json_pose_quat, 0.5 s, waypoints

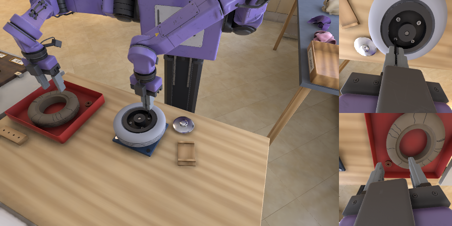R 430 -420 171, 0 0 -100, 0 -100 0, 56. L 422 -52 150, 0 0 -100, -25 -97 0, 8. Base. Camera 888 120 637, -67 -13 -73, -21 98 2
{"right": {"position": [0.430, -0.420, 0.171], "rotation": [0.000, 1.000, 0.001, 0.001], "gripper": 0.056}, "left": {"position": [0.422, -0.052, 0.150], "rotation": [0.000, -0.992, 0.128, 0.002], "gripper": 0.008}, "base": [0.000, 0.000, 0.000]}

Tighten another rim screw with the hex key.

{"left": {"position": [0.425, -0.057, 0.151], "rotation": [-0.003, -0.920, -0.391, 0.001], "gripper": 0.000}}
